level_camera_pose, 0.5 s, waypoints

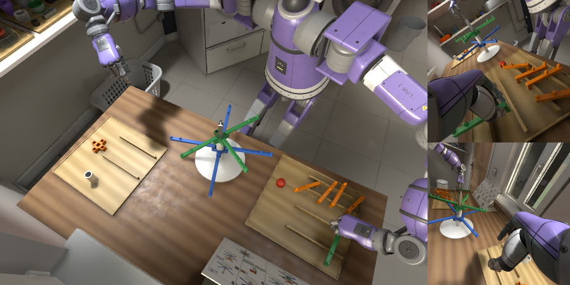R -302 602 631, 26 97 -4, 24 -10 -96, 29, tips 15 16 124, 15 77 126, 7 43 74, -10 40 66. L 406 831 167, 3 100 8, 81 3 -58, 7, tips 15 -34 124, 23 -56 126, 5 -56 125, -10 -43 55. Base. Camera 918, -1 86 51, 100 1 0
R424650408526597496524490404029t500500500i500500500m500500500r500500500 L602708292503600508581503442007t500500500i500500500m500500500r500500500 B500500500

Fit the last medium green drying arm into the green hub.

R424650408526596496524490404028r500501500 L578696304507600505534502406000t503475490i498514495m500511494r500501501
